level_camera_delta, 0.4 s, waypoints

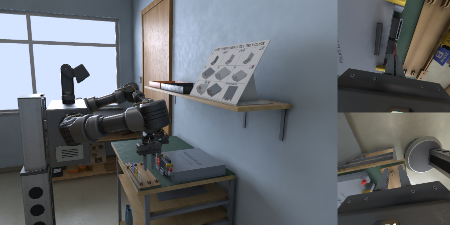R -93 468 1128, 0 100 0, -92 0 -38, 27. L -57 504 1395, 0 100 0, -93 0 -36, 2. Base. Camera 1381, 0 17 99, 100 -1 0

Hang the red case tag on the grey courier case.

R500500500 L499509500500500500502
